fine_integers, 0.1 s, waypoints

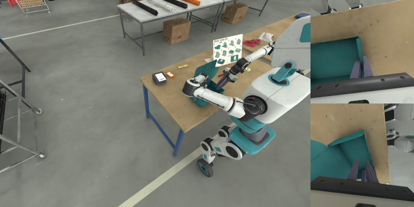R 377 -45 921, 18 32 -93, -89 46 -1, 24. L 432 137 816, 0 0 -100, 1 100 0, 9. Base. Camera -32 857 1721, 53 -33 -78, -53 -85 -1
37742,-4541,92067,-14656,23920,2609,2363,43153,13693,81605,163,31407,-13,885,0,0,0

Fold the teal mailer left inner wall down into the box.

37676,-4347,92063,-13888,24325,2613,2363,43044,13675,81259,208,31387,67,724,1,15,6
